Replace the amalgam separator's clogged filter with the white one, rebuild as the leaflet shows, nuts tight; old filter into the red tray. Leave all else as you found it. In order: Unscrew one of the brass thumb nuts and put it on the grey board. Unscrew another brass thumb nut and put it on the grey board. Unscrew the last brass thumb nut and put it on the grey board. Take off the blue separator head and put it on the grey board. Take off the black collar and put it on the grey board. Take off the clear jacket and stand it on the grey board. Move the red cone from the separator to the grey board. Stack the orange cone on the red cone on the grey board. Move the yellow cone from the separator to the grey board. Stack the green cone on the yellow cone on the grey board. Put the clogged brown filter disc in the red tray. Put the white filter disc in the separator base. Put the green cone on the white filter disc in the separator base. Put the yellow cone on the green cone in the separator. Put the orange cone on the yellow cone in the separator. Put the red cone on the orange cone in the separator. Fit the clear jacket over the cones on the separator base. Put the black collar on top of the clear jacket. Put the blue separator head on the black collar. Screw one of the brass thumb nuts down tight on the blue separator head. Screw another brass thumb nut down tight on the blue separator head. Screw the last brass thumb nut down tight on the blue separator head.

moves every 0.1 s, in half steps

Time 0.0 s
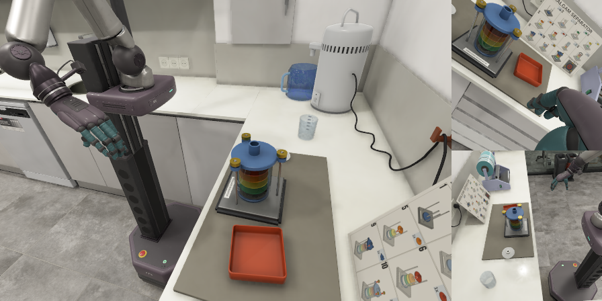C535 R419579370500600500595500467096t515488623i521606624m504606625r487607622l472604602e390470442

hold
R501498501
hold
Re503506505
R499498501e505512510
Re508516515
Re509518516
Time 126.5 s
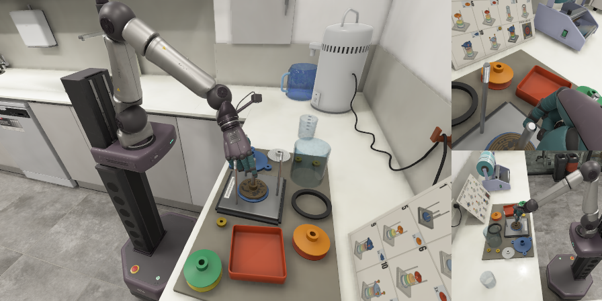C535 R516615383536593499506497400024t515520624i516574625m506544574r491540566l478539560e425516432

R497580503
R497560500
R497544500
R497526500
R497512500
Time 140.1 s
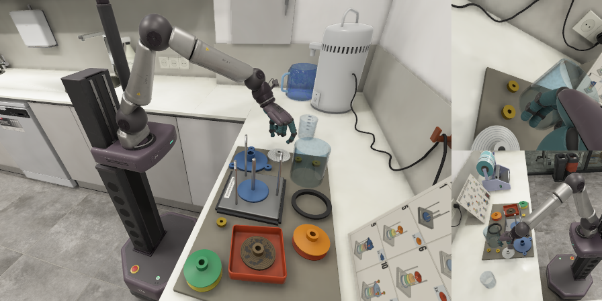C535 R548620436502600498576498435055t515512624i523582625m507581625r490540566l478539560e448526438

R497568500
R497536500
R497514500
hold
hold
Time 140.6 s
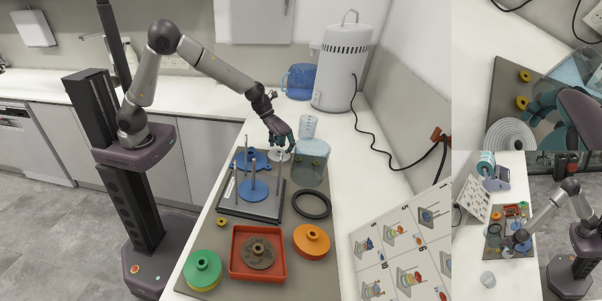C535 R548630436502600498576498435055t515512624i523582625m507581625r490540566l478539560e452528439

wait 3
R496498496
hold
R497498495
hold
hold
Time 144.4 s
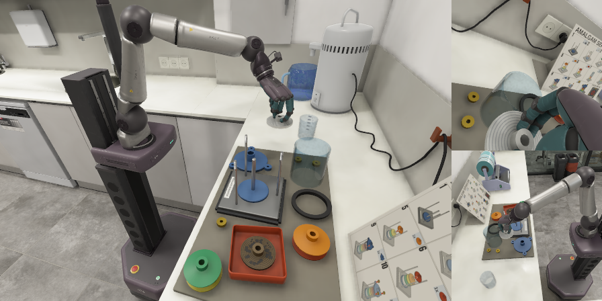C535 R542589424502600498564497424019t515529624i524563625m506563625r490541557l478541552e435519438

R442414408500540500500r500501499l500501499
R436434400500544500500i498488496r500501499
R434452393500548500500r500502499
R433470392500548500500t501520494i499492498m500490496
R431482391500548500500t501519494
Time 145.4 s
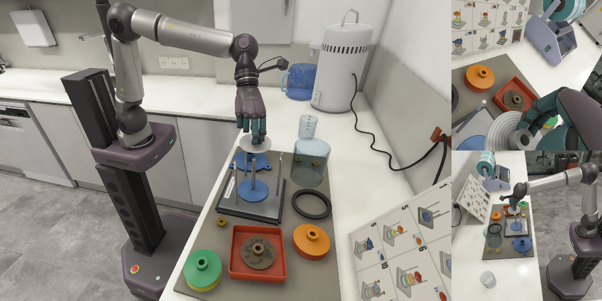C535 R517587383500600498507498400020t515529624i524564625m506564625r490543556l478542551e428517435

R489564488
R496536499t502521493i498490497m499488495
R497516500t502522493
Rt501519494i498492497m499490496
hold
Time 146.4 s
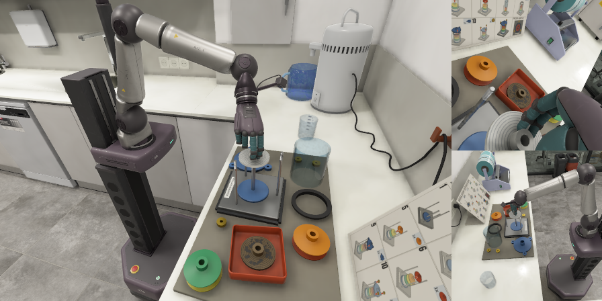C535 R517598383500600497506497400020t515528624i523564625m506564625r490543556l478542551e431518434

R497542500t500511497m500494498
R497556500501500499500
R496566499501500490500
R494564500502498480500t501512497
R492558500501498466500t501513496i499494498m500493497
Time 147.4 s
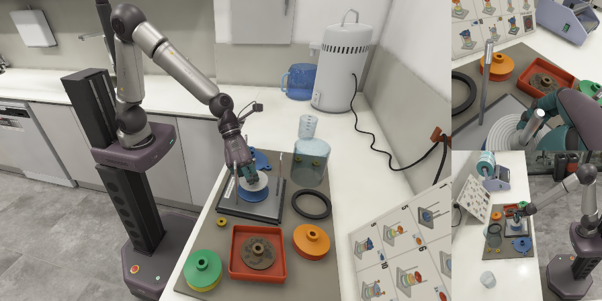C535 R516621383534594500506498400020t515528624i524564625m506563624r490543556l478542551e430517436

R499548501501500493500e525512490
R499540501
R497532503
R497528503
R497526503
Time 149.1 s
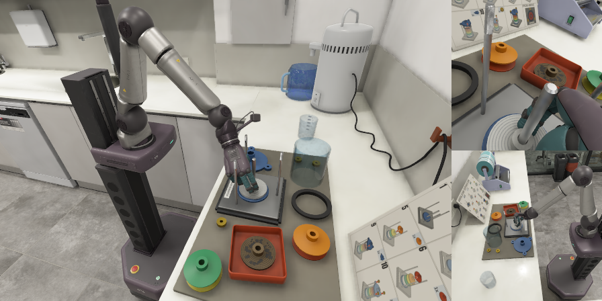C535 R516628384536593500506498400031t516523625i524570625m506569624r490543556l478542551e434519435

R497426497t499488500i500512500m500514501r500499505l500499504
R497410500t499494500m500506501r500499503l501497504
R499400499r500501504l501498505
R497398500
R499396499r500500503
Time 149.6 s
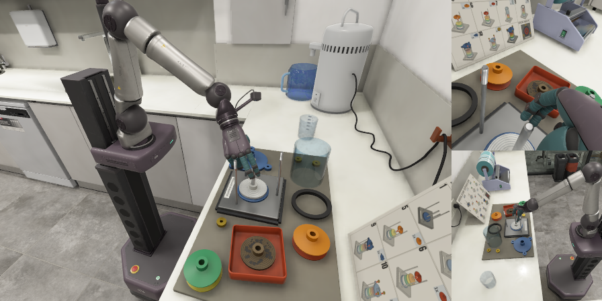C535 R516609383536593500505498400056t515511625i524582625m506582625r490541563l479539558e423515438

R497394497500498500500r500500502l500500502
R491388484500492503500
R481386467500484506500r500499501
R468406445499472510500r500499501
R459436426498462511500
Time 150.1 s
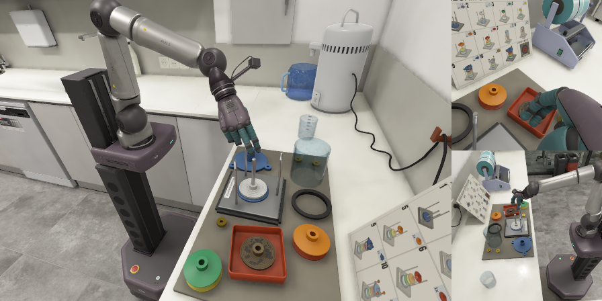C535 R513585379533594503513498401056t515511625i524582625m506582625r490540565l478539560e413513442

R453468415497456513500
R452486409494454513500
R452496412494454513500
R452502412494454513500
R451506414492454512500
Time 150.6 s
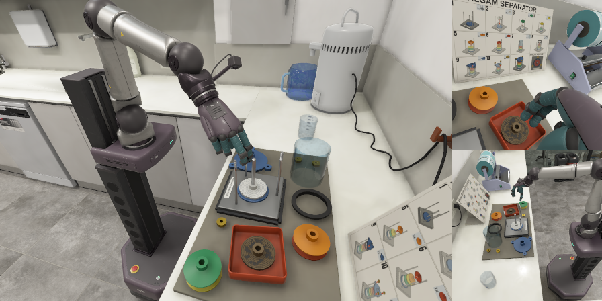C535 R503581360521597509546498411056t515511625i524582625m506582625r490540566l478539560e412514437

R451510414492454512500e495512434
R451516414489454512500
R451522414488454511500
R453534415489454509500
R453544415489454509500
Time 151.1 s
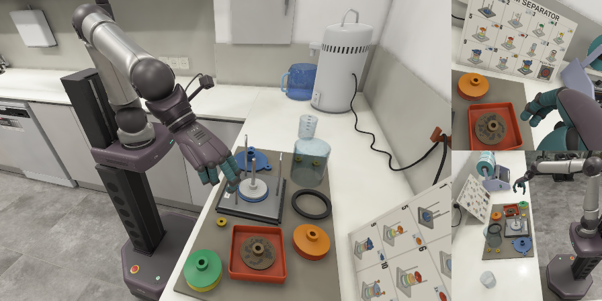C535 R492586341510599507573498432056t515511625i524582625m506582625r490540566l478539560e411517421

R453562418488454508500
R453578421488456508500
R458598430489462506500
R465610443490468505500
R475616462493478502500
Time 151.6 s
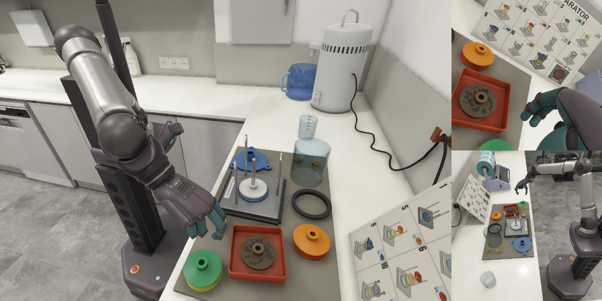C535 R483604323503600502591498458056t515511625i524582625m506582625r490540566l478539560e407527401

R483612477494486500500
R492592491497492500500
R494568498
R497536500
R497514503
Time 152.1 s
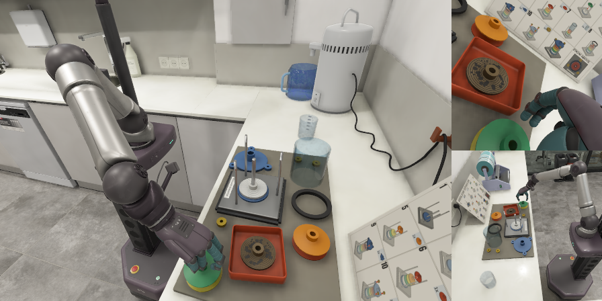C535 R481622320502600500594498465056t515511625i524582625m506582625r490540566l478539560e405535391

hold
hold
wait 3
R499498504
R500498506
hold
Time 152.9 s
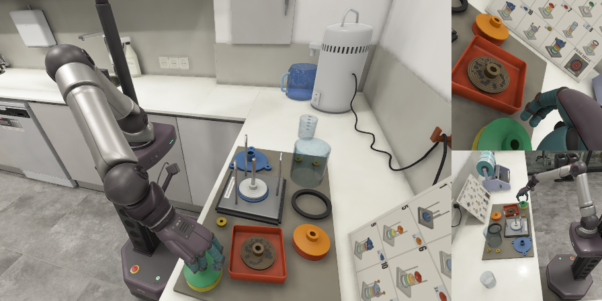C535 R481623320502600500594498465056t515511625i524582625m506582625r490540566l478539560e405535391

hold
hold
R497508503t500505500i500495500m500495500
R497516503
R497522503t500505500i500495500m500495500
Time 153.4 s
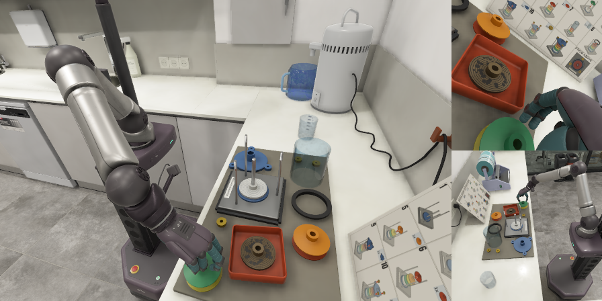C535 R481625320502600500594498465047t515515625i524577625m506578625r490540566l478539560e405535391

R497520503t500504500i500495500m500495500
R497518503t500504500i500495500m500495500
R497514503t500504500i500495500m500495500
R499508501t500505500i500495500m500495500
Rt500505500i500495500m500495500
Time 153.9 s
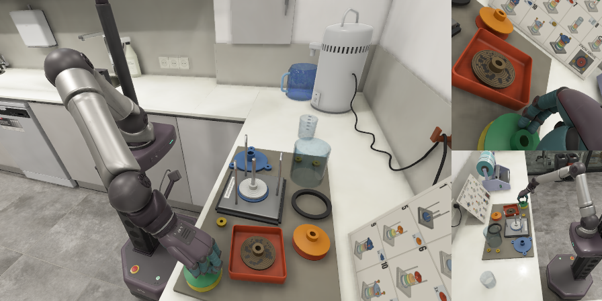C535 R481629320502600500594498465035t515520625i524571625m506571625r490540566l478539560e405536389

Rt500505500i500495500m500495500
Rt500505500i500495500m500495500
Rt500506500i500495500m500495500
Rt500506500i500495500m500495500
Rt500502500i500499500m500499500
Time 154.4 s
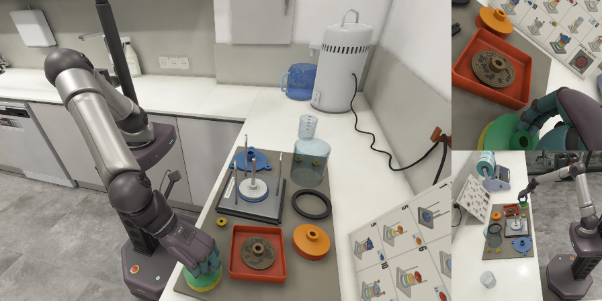C535 R481629320502600499594498465022t515526625i524564626m506564626r490540566l478539560e405537389

Rt500506498i499498499m500498499l501500499
Rt501511497i499496499m500496498r500500497l501500497
Rt501513496i499494498m500494497
Rr500500497l501500497
R499492504t501512497i499493498m499494498r500500497l501500497
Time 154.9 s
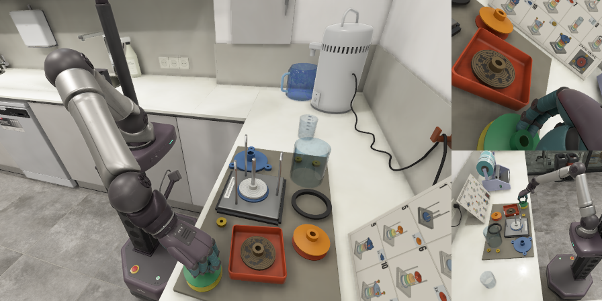C535 R481629320502600500594498465020t515528624i524564625m507563625r490540562l479539556e405537389

R499480504
R499462504r500500497l500500498
R499438504r500500497l500500498
R502416507
R505394512r500501498l500501498
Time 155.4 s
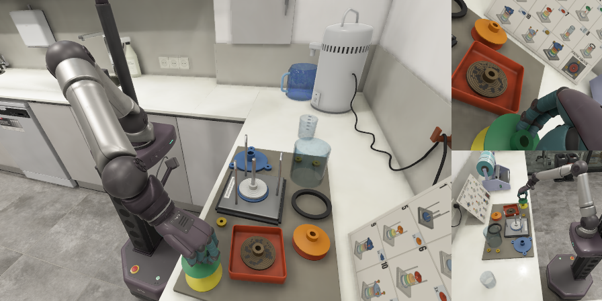C535 R481618321502600499594498465020t515528624i524563625m506563625r490540558l479539553e405533393

R510382522500502500500
R516376533500506500500
R521380546500508500500r499501499l500501499
R529388558500510500500
R537398570500510500500
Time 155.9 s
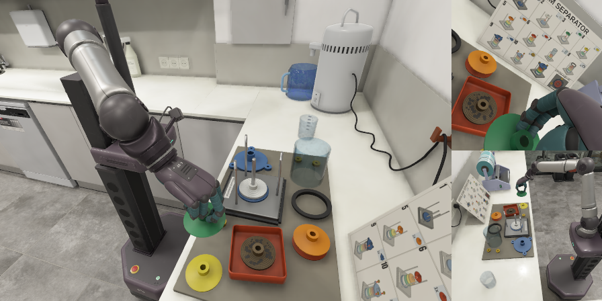C535 R486592329502600499592498460020t515528624i524563625m506563625r490541557l478541551e408524406

R546412584500512500500r500502499l500501499
R551424593500514500500
R554442602500516500500
R557454607500516500500
R560470610500518500500
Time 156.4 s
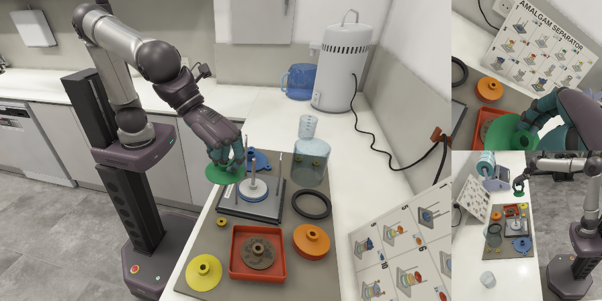C535 R498578350502600499587498450020t515528624i524563625m506563625r490543556l478542551e411516424

R562480611500518500500
R562490614500518500500
R560498613500518500500
R559516608500516500500
R554536599500516500500
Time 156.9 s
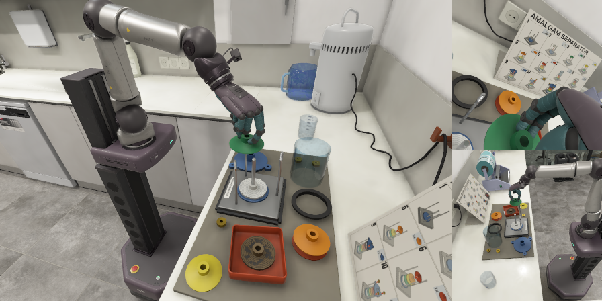C535 R512578375502600498579498439020t515528624i524563625m506563625r490543556l478542551e413514436

R543564575500512500500
R527580551500508500500
R511576523
R500558508
R496532502
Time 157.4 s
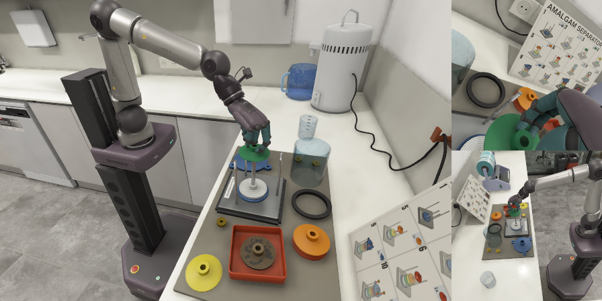C535 R517593383501600498576498435020t515528624i524563625m506563625r490543556l478542551e417514436

hold
R497502500
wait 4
R497498497
hold
hold
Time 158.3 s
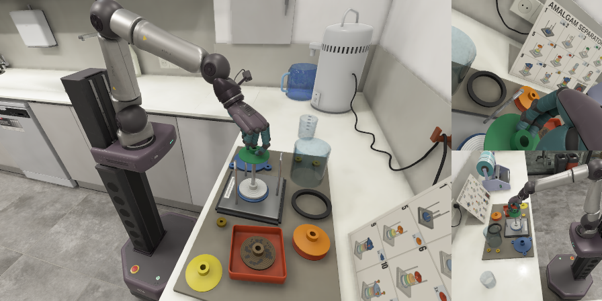C535 R517594383501600498576498435020t515528624i524563625m506563625r490543556l478542551e417514436

hold
hold
R497512500e500502492
R499524501t500512497i498493498m501494498
R497530500501502499500
R497532500
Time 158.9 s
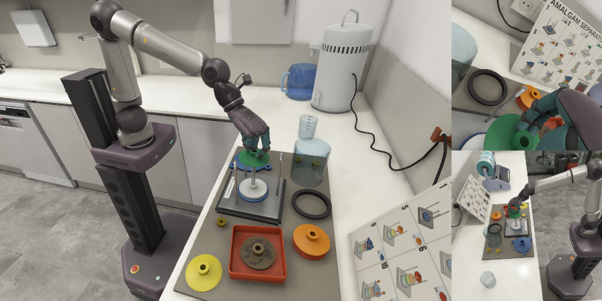C535 R517597383501600498576498435020t515528624i524563625m507563625r490543556l478542551e418515434

R497546500
R497564500
R497582500
R499590501
R496584502
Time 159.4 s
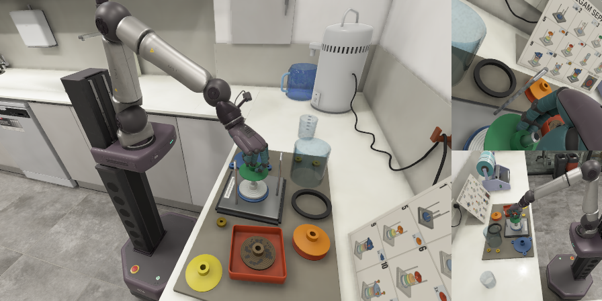C535 R517609383502600499576498435020t514528624i523563625m507563625r490543556l478542551e423516431

R496570502
R497548500
R497532500
R497516500
hold
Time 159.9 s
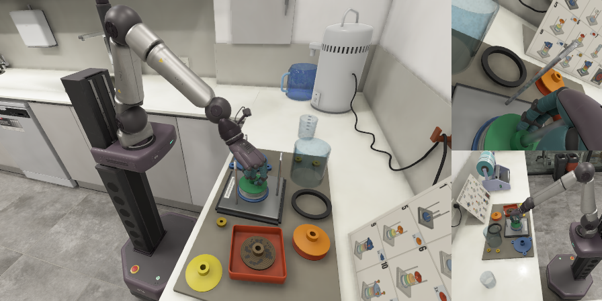C535 R517622383502600499576498435020t514528624i523563625m507563625r490543556l478542551e429518430

R497500500
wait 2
Rt501506499i500497499m500497499
R497498500t500501500i500500501m500499500
Rt500498500i500502500m500502500
R497492500t500496500i500504500m500504500
R497476500t500490499i500511499m500512499r500499502l500499501
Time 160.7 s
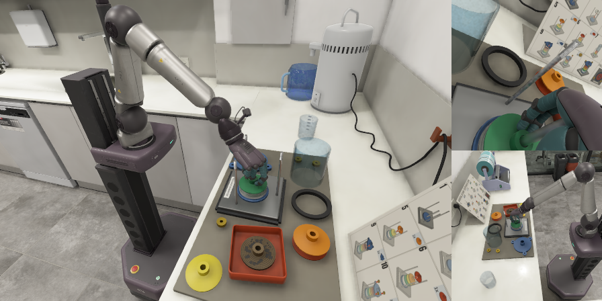C535 R517622383502600499576498435025t514525625i524566625m507565625r490543556l478542551e429518430

R500452500t501485500i500517500m500519500r500497504l501498505
R500426500t501489500i500513500m500514500r500499505l500499504
R499410499m499506500r500499503l501498504
R497400500r500500502l501499504
R496396499r500500502l501499504
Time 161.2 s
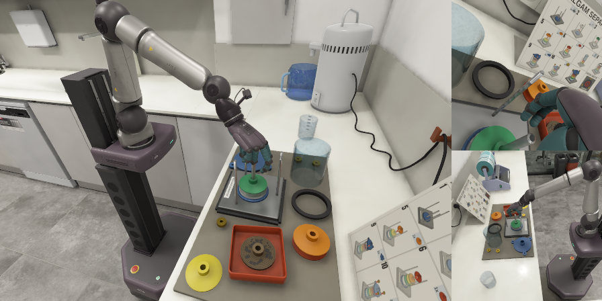C535 R517605383502600498576497435055t515511624i524582625m506582625r490541562l479539557e421516432

R489392485500496500500r500500502
R478392464500494500500r500500502
R461404436500490500500r500500502l500500501
R445426411500486500500r500500502
R436448392500482500500e475504467
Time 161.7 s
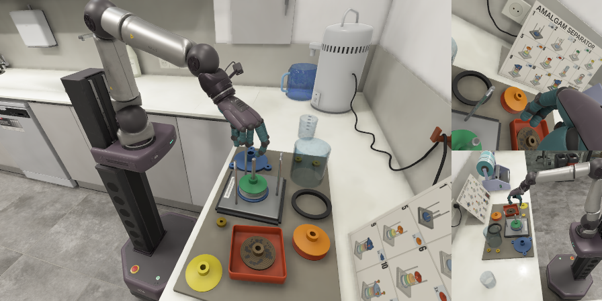C535 R510585371502600498580498440055t515511624i524582625m506582625r490541565l479539559e414514434

R431468382500480500500r500499501
R429482378500480500500r500499501
R428494380500480500500
R429508381500480500500
R429526384500482500500
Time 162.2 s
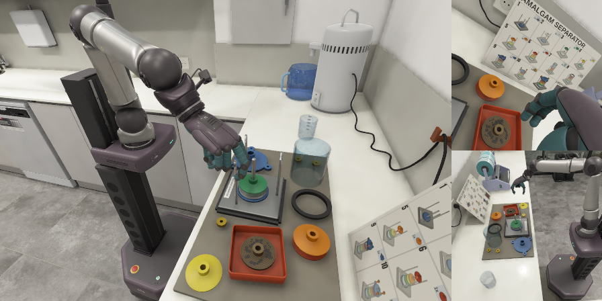C535 R495583345502600499588498452055t515511624i524582625m506582625r490540566l479539560e410517422

R434548391499482499500
R439568400499484499500
R448590417500486500500
R458608433500488500500
R469622451e481548425
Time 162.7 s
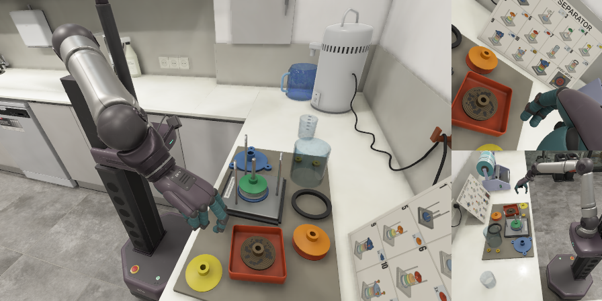C535 R483601325502600500593498463055t515511624i524582625m506582625r490540566l479539560e406526403

R478628464499494499500
R485626478
R489616488
R494594495499498501500
R496568499
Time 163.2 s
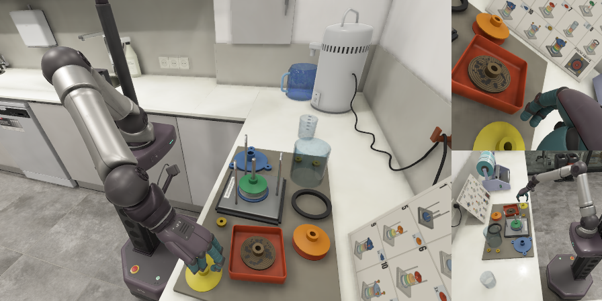C535 R481626320502600500594498465055t515511624i524582625m506582625r490540566l479539560e404536390

R497538503
hold
hold
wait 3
R500498503
R502498504
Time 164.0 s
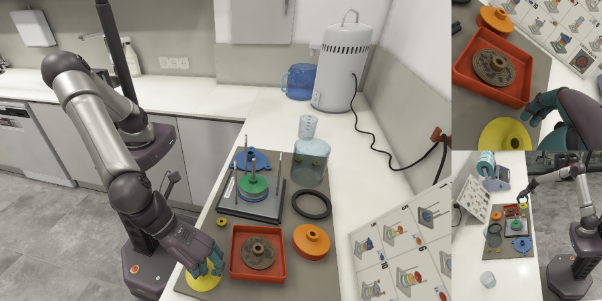C535 R481630320502600499594498465055t515511624i524582625m506582625r490540566l479539560e404538388

hold
hold
hold
R497506503t500505500i500495500m500495500
R497514503
R497520503t500505500i500495500m500495500
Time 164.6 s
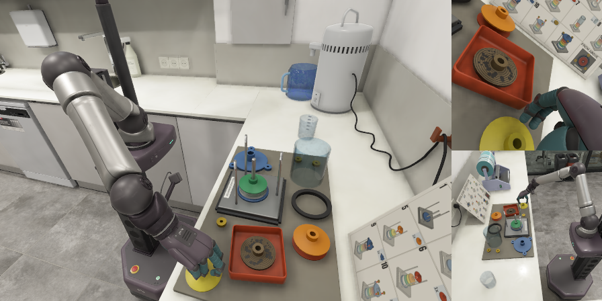C535 R481631320502600499594498465047t515515624i524577625m506578625r490540566l479539560e404538388

R500520503t500504500i500495500m500495500
R500518503t500504500i500495500m500495500
R500516503t500504500i500495500m500495500
R497510503t500504500i500495500m500495500
Rt500504500i500495500m500495500
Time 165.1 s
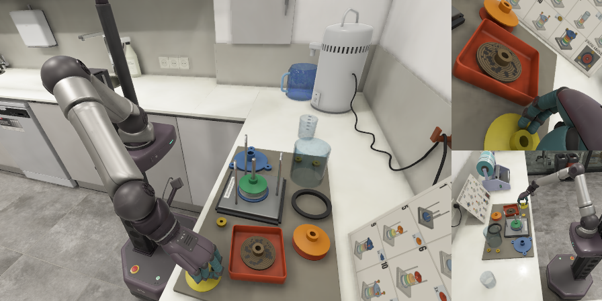C535 R481635320502600499594498465034t515521625i524570625m506570625r490540566l479539560e404540386

Rt500505500i500495500m500495500
Rt500505500i500495500m500495500
Rt500505500i500495500m500495500
Rt500505500i500495500m500495500
Rt499500500i500499500m500495500
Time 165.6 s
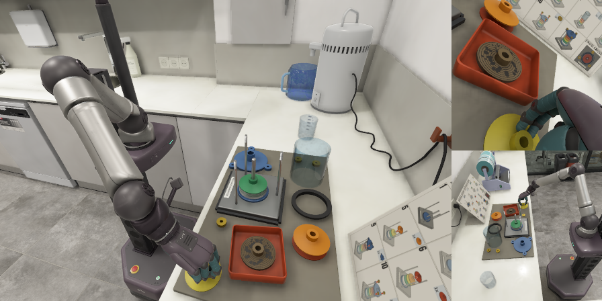C535 R481635320502600499594498465022t515526625i524563626m506563626r490540566l479539560e404540386

Rt500504499i500498499m500499499
Rt500509498i499496499m500498499r500501499l500501499
Rt501511498i499496499r500500497l501500497
R499496501t501509498m500497499l501500497
R500492503t501509498i499495499m500495498r500500497l501501497
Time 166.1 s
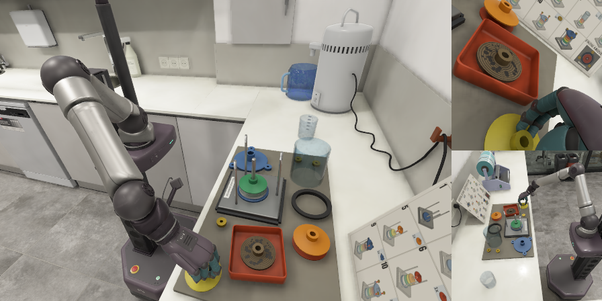C535 R481635320502600499594498465021t515527625i524563626m506563626r490540563l479539557e404540386

R500478503r500500497l501500497
R500462503t501509498i499494498r500500497l500500498
R499434501t501510498r500500497l500500498
R499410504r500500497l500500498
R502386510500502500500r500501497l500501498
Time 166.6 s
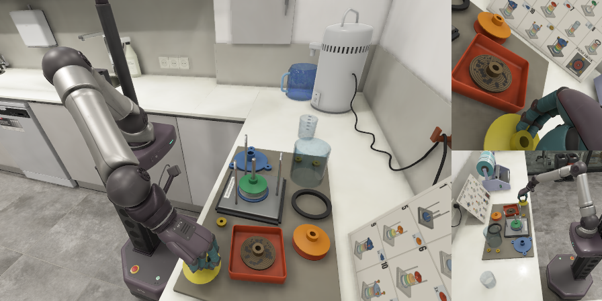C535 R481623320502600499594498465021t515527625i524563625m506563625r491540559l479540553e404536390

R505374515t501511497l500501498
R511368526500504500500m500495498
R516370536500506500500r499501499l500501499
R526376552500508500500
R534386565500510500500i499494498r499501499l500501499
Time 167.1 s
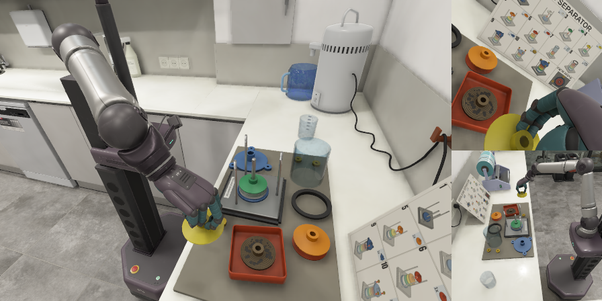C535 R485595327502600499592498461020t515527624i524563625m506563625r490541556l478541551e406525404

R543398578500512500500
R549414589500514500500t502512497r500502499
R555430600500516500500m500494498
R559446608500518500500i499493499
R562462614501518499500
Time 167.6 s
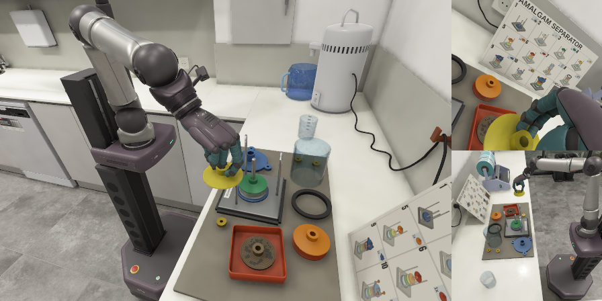C535 R497579348502600498587498451020t516527624i524563626m506563625r490543556l478542551e410517422

R562474617501518499500
R564486618500518500500
R564494618500518500500
R563512615500518500500
R557532607500518500500
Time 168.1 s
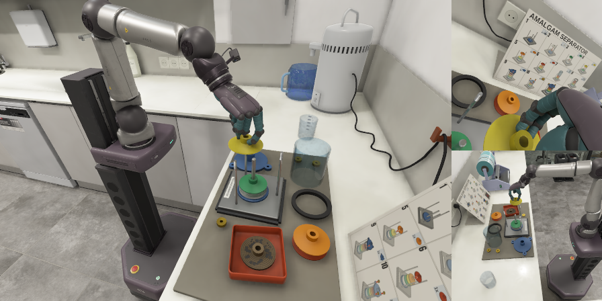C535 R511578374502600498579498439020t516527624i524563626m506562625r490543556l478542551e412514435

R544560582500514500500
R529580555
R513578528501504499500
R503564511
R499536504
